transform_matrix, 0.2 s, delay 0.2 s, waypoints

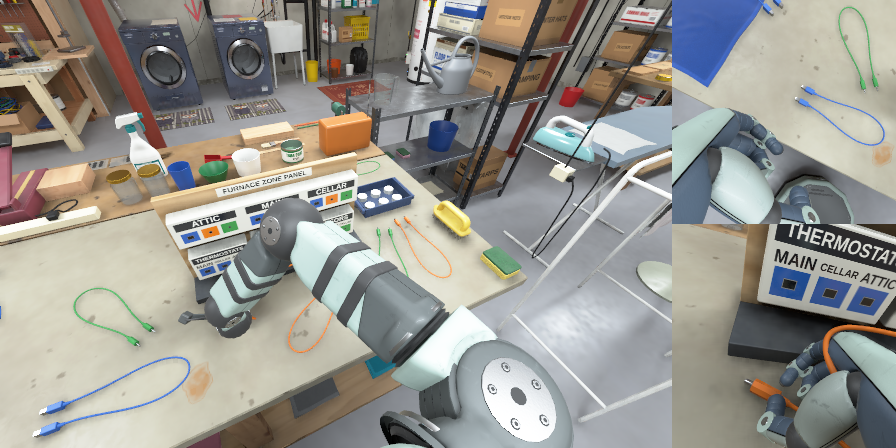R 604 -88 17, 38 39 -84, 72 -69 1, 4, tips 15 28 89, 15 52 90, 5 37 55, -8 34 50. L 461 332 345, -21 -78 -58, -58 -39 72, 22, tips 13 -15 91, 14 -63 91, 5 -37 63, -8 -34 56. Base. Head -43 43. Camera 116 -55 685, 53 -50 -68, -68 -73 0
right matrix: 0.579 0.720 0.382 0.604 0.607 -0.694 0.387 -0.088 0.544 0.008 -0.839 0.017; gripper: 0.004; thumb: 0.015 0.028 0.089; index: 0.015 0.052 0.090; middle: 0.005 0.037 0.055; ring: -0.008 0.034 0.050
left matrix: 0.791 -0.576 -0.206 0.461 -0.485 -0.386 -0.785 0.332 0.373 0.720 -0.585 0.345; gripper: 0.022; thumb: 0.013 -0.015 0.091; index: 0.014 -0.063 0.091; middle: 0.005 -0.037 0.063; ring: -0.008 -0.034 0.056
base: 0.000 0.000 0.000
head: -0.750 0.751

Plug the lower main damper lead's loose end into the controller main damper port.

right matrix: 0.579 0.721 0.382 0.611 0.609 -0.693 0.386 -0.089 0.543 0.009 -0.840 0.007; thumb: 0.015 0.027 0.090; middle: 0.005 0.037 0.059; ring: -0.008 0.035 0.052
left gripper: 0.021; index: 0.013 -0.063 0.091; middle: 0.006 -0.036 0.062; ring: -0.009 -0.033 0.055
base: 0.000 0.000 0.001
head: -0.747 0.751
